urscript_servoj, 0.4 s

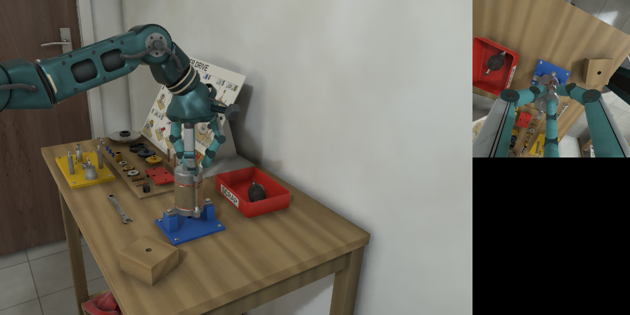R joints -1 19 86 -8 -63 -167, 565 -6 164, 5 0 -100, -98 18 -5, 21, tips 0 -19 152, 16 9 152, -17 10 153. Torso joints 837. Base. Camera 187 -659 494, 54 75 -39, 81 -58 2
servoj([-0.0162, 0.3246, 1.5005, -0.1428, -1.0914, -2.9188])
rq_move(219)
set_thumb([0.000, -0.019, 0.152])
set_index([0.016, 0.009, 0.152])
set_middle([-0.017, 0.010, 0.153])
set_torso([0.837])
set_base([0.000, 0.000, 0.0000])

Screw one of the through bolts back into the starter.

servoj([-0.0160, 0.3196, 1.4707, -0.1454, -1.0569, -2.9135])
rq_move(235)
set_thumb([0.000, -0.014, 0.152])
set_index([0.013, 0.007, 0.153])
set_middle([-0.012, 0.007, 0.153])
set_base([0.000, 0.000, -0.0002])
